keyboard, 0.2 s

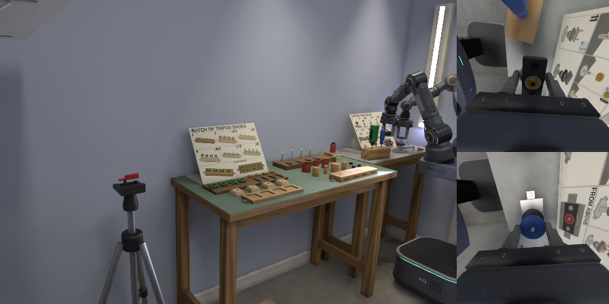R 1261 435 2429, 0 100 0, -55 0 84, 52. L 1110 401 2329, 0 100 0, -56 0 83, 56. Base. Camera 548, 0 23 97, 100 -2 0

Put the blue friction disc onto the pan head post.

R> d1 f17 x8 L> x11
